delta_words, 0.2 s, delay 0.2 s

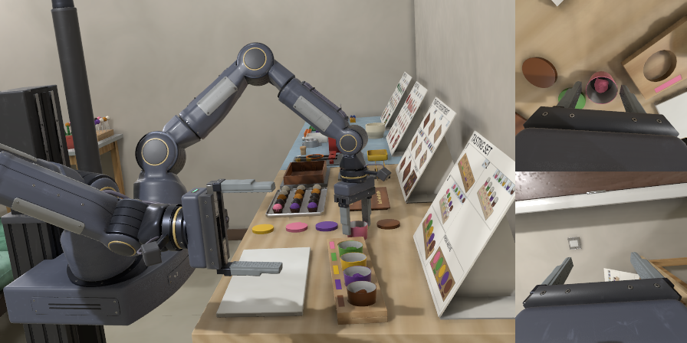R -8 260 762, 96 0 -28, 0 100 0, 110. L 210 485 1386, 0 100 0, -73 0 -68, 72. Base. Camera 520, -2 22 97, 100 9 0

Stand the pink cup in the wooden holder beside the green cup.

R right 0 L right 0 close 22 B500500500
